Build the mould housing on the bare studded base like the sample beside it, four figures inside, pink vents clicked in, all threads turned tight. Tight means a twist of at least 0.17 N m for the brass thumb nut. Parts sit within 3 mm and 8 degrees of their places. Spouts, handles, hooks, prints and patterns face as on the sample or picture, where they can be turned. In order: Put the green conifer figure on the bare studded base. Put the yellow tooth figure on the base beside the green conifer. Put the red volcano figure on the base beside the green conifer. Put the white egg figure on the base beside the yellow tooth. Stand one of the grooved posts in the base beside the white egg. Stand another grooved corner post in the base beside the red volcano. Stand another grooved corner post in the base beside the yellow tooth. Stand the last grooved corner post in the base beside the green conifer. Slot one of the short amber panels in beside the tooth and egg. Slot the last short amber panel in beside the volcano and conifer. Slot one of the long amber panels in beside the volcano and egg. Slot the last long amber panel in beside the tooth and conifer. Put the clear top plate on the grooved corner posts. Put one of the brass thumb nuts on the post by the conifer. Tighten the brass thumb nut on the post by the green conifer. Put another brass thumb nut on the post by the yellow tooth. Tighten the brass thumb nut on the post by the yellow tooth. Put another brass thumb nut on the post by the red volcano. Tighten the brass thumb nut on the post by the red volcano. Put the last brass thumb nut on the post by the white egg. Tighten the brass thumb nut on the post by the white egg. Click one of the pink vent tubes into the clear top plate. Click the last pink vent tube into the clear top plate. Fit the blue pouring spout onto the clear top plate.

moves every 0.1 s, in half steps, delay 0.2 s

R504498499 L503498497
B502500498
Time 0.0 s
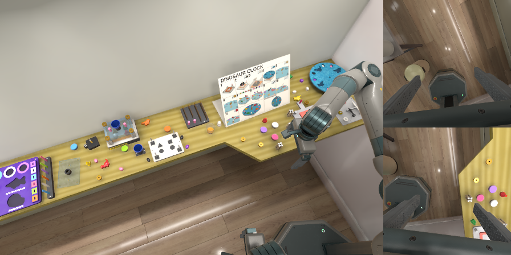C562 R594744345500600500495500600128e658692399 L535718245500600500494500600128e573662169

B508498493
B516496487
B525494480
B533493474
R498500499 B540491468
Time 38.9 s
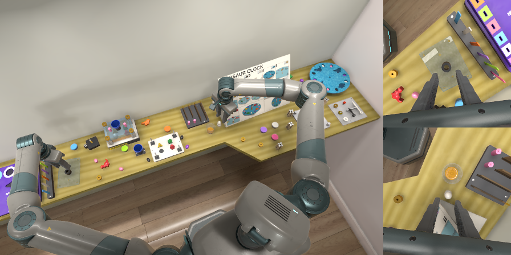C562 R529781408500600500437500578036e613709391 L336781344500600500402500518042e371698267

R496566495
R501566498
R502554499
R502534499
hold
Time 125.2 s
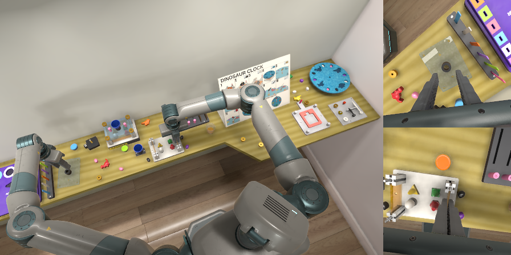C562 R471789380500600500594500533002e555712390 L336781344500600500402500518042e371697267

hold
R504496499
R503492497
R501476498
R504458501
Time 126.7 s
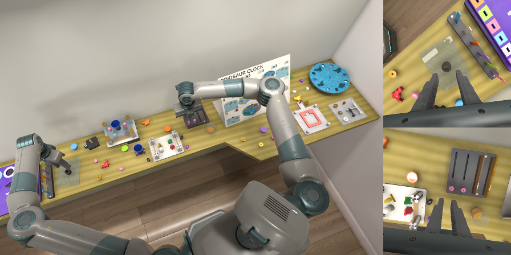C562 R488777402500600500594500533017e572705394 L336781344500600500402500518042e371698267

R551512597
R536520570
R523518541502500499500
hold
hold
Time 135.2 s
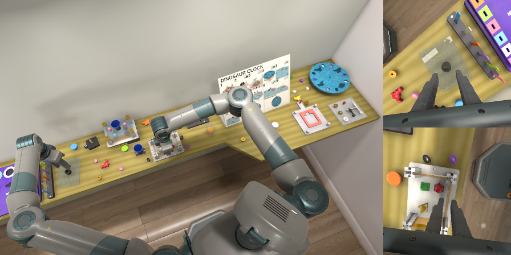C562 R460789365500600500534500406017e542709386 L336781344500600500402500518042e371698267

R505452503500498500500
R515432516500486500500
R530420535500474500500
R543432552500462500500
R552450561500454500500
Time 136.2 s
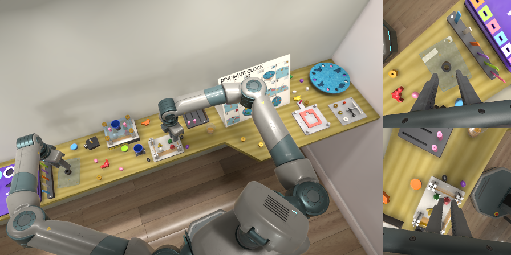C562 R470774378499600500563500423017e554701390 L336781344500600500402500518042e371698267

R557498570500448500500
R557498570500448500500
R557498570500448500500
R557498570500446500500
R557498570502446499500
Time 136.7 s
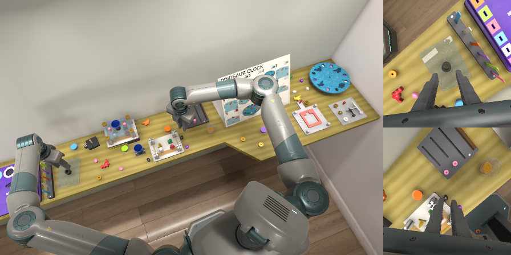C562 R480774392500600499586500449017e565702393 L336781344500600500402500518042e371698267

R557498570502446499500
R555498569502448499500
R557498570500448500500e537496503
R557498568500448500500
R557498570500448500500
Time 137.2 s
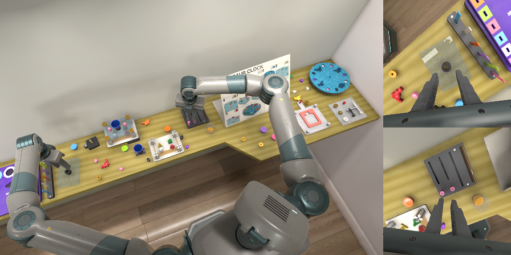C562 R492774407500600500599500485017e576702395 L336781344500600500402500518042e371698267

R555498571500448500500
R557506570500448500500
R554516567500448500500
R547530557502458501500
R534538542502468501500
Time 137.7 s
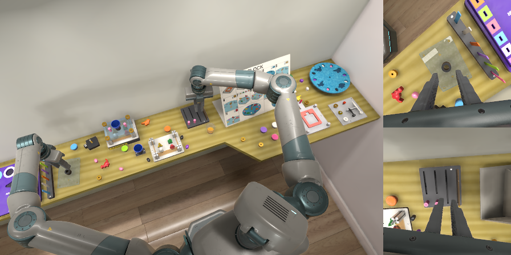C562 R502775420500600499598500520017e584703395 L336781344500600500402500518042e371699267

R522532525
R514520510500490500500
hold
hold
hold
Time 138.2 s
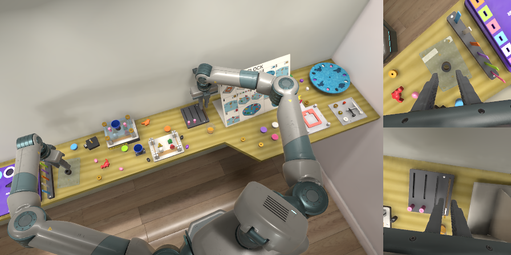C562 R506780426500600500594500534017e586706395 L336781344500600500402500518042e371699267

hold
R502512499502500499500
R500526500
R500542500
R500548500
R502544499
R504534499
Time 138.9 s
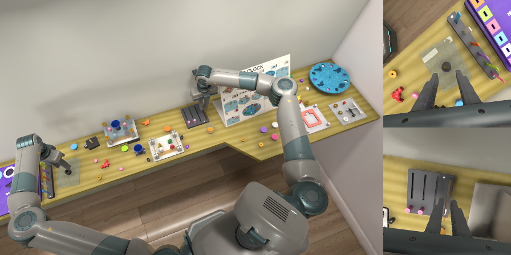C562 R506784426500600500594500534017e586709395 L336781344500600500402500518042e371699267

R504520499
hold
hold
hold
hold
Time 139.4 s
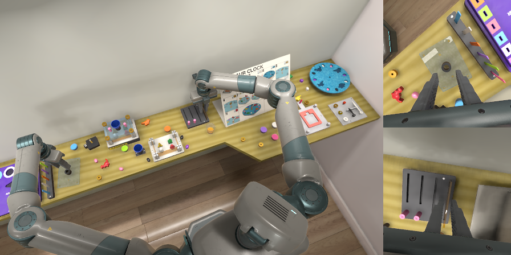C562 R506790426500600500594500534017e585711395 L336781344500600500402500518042e371699267

R504498499500500500483
hold
hold
R502498499
R502496499
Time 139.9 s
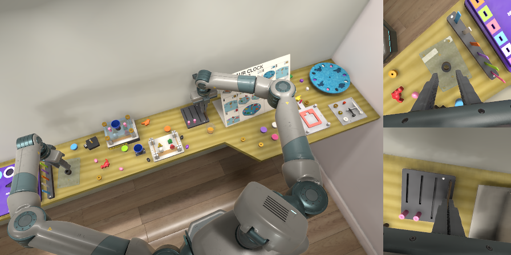C562 R506790426500600500594500534002e585711395 L336781344500600500402500518042e371699267

R502490499
R501474498
R499454498500502500500
R493424492500508500500
R483402486500516500500
R465398475500528500500
R452412467500538500500
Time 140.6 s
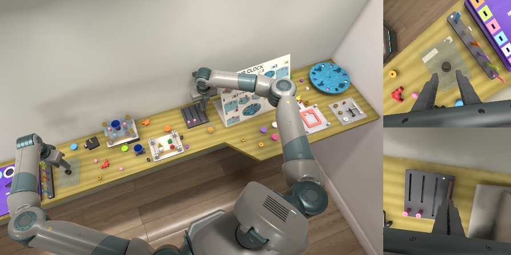C562 R506785426500600500595500533002e585708395 L336781344500600500402500518042e371699267

R442438461500546500500
R437460459500550500500
R435478459500552500500
R435488457501552502500
R436494457501552502500
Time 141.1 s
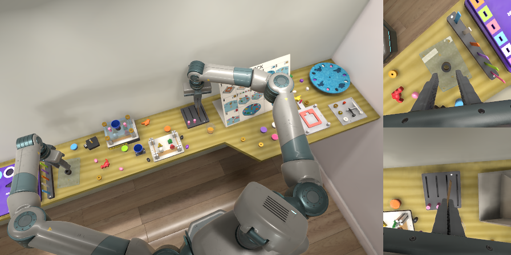C562 R497770421501600501600499509002e578700395 L336781344500600500402500518042e371699267

R436496457501552502500
R436498457501552502500
R436498455501552502500e433492487
R438498454501552502500e435494486
R438498454501552502500
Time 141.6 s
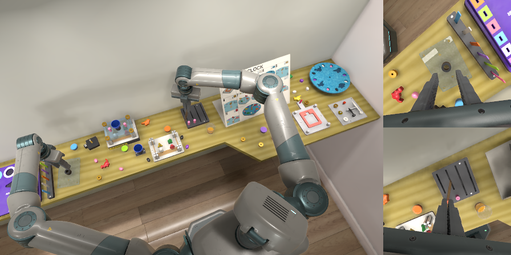C562 R484768413500600500597500475002e567699393 L336781344500600500402500518042e371698267

R439496452499552502500
R439498452498552501500
R441498451500552500500
R440498449500552500500
R442498449500552500500
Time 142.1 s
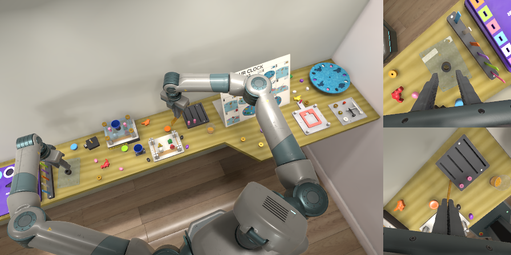C562 R472768404500600500582500443002e556698391 L336781344500600500402500518042e371699267

R446498446501554502500
R447498443501552502500
R450500440501552502500
R456510440500548500500
R463524442500544500500
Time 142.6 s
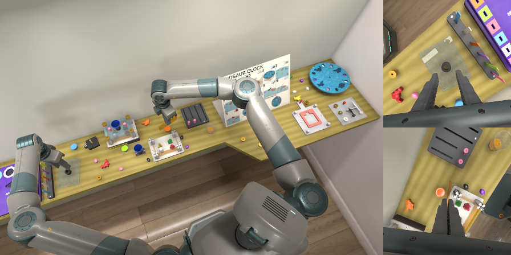C562 R459768394500600500555500417002e544697386 L336781344500600500402500518042e371698267

R476538457500532500500
R488546474
R498536488
R503522495
hold
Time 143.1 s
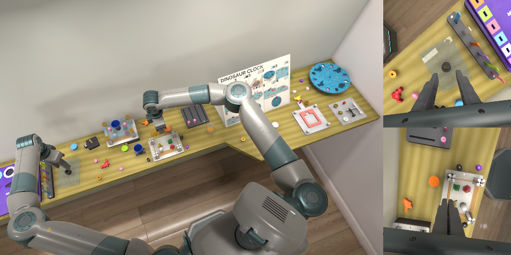C562 R453774385500600500534500406002e538701384 L336781344500600500402500518042e371698267

hold
hold
hold
R502500499
R503504497
R503506497
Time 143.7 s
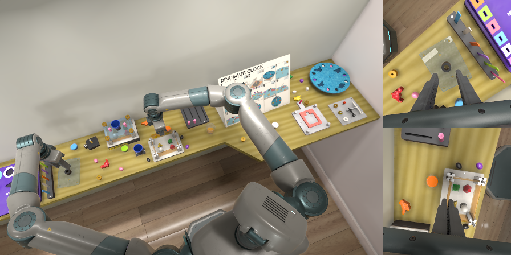C562 R453776385500600500534500406002e538702384 L336781344500600500402500518042e371698267

R503508497
R502510499
R502512499
hold
R504504499
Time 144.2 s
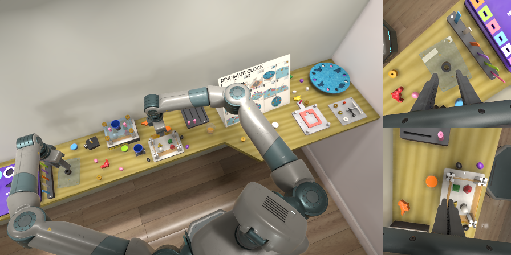C562 R453778385500600500534500406002e538703384 L336781344500600500402500518042e371698267

hold
hold
R504516499 L502514493
R504534499 L502534487
R502548499 L501556483
R501550498 L502566485
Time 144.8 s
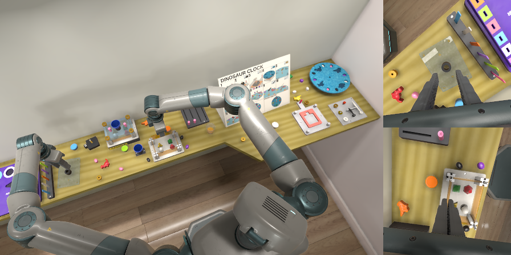C562 R453780385500600500534500406002e538704384 L336782344500600500402500518042e371699266

R501540498 L503560489
R504528499 L502546493
L503528495
R504506499
hold
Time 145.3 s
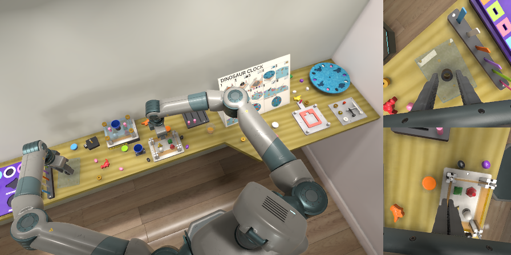C562 R453788385500600500534500406002e538708384 L336792342500600500402500518042e371704266

hold
hold
R502498499500500500529 L504496499500500500460
L506496498500500500460
R502496499 L504496499500500500473
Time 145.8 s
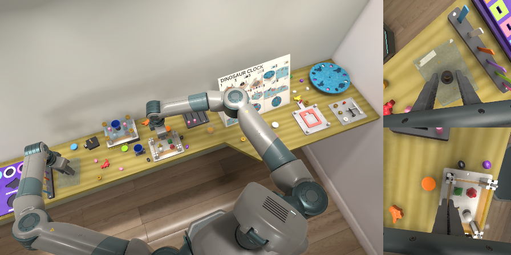C562 R453789385500600500534500406008e538709384 L336794341500600500402500518027e371705266

R504490499
R503472497 L502494499
R508450500 L502486499
R535428506 L504466499
R569416512 L506442498
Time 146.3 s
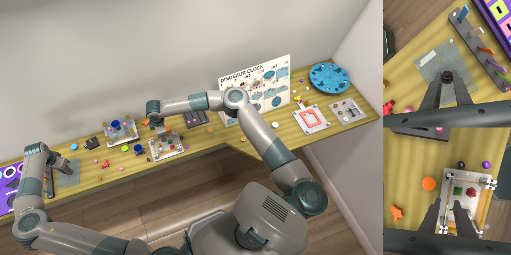C562 R453786385500600500534500406031e538707384 L336794341500600500402500518025e371704266

R607428521 L519416500501506502500
R634450526 L540402500500512500500
R649474529 L577414506500524500500e499456484
R656488531 L612440505498534501500
R658496531499498498500e644490527 L638466506498542501500
